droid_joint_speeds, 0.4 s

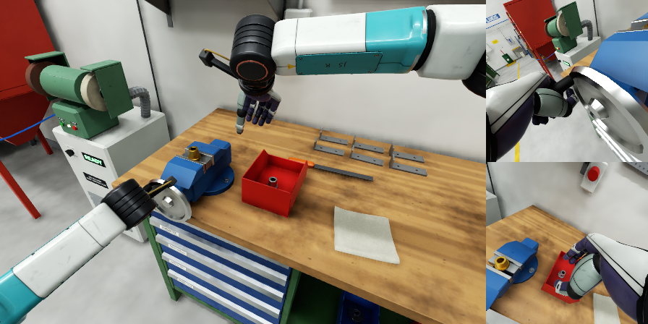R joints 110 45 -106 103 -117 81 -69, 603 -201 1186, 18 18 -97, 71 -71 0, 45, tips 15 17 122, 21 78 123, 4 78 123, -12 78 120, -27 80 107. L joints 48 24 -61 91 6 -77 92, 629 75 963, 28 -19 -94, -85 -51 -15, 0, tips 37 -63 101, 19 -32 74, 6 -29 74, -8 -26 69, -19 -28 64. Torso joints 521. Camera 120 -26 1446, 76 -26 -59, -32 -95 0

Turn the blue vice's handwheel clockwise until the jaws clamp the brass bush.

[0.00, 0.00, 0.00, 0.00, 0.00, 0.00, 0.00, 0.51, 0.000, 0.000, 0.000, 0.000, 0.000, 0.000, 0.000, 0.000, 0.000, 0.000, 0.000, 0.000, 0.000, 0.000, 0.000, -0.01, -0.03, -0.01, 0.08, -0.03, -0.09, 0.02, 1.00, 0.000, 0.000, 0.000, 0.000, 0.001, -0.002, 0.000, 0.000, 0.000, 0.000, 0.000, 0.000, 0.000, 0.000, 0.000, 0.000]
